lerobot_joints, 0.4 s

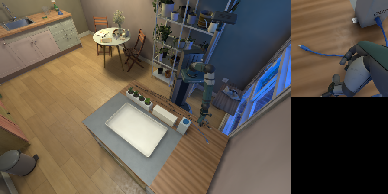R joints 2 50 100 6 97, 669 13 890, 42 58 -70, 13 -80 -59, 17, tips 17 25 106, 17 70 108, 6 44 74. Torso joints 708. Base. Camera 1271 -690 2159, -63 6 -77, 8 100 2
{"j1.pos": 1.7, "j2.pos": 49.6, "j3.pos": 99.9, "j4.pos": 6.4, "j5.pos": 97.5, "grip.pos": 18, "thumb_x.pos": 17.0, "thumb_y.pos": 24.6, "thumb_z.pos": 106.4, "index_x.pos": 16.9, "index_y.pos": 69.6, "index_z.pos": 107.6, "middle_x.pos": 6.3, "middle_y.pos": 43.8, "middle_z.pos": 74.3, "t1.pos": 707.5, "forward.pos": 0.0, "left.pos": 0.0, "turn_left.pos": 0.0}

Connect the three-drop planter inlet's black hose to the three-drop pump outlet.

{"j1.pos": 0.2, "j2.pos": 48.2, "j3.pos": 106.4, "j4.pos": -5.5, "j5.pos": 82.2, "grip.pos": 18, "thumb_x.pos": 16.9, "thumb_y.pos": 24.4, "thumb_z.pos": 106.5, "index_x.pos": 16.8, "index_y.pos": 69.5, "index_z.pos": 107.7, "middle_x.pos": 6.3, "middle_y.pos": 43.8, "middle_z.pos": 74.5, "t1.pos": 707.5, "forward.pos": 0.0, "left.pos": 0.0, "turn_left.pos": 0.0}
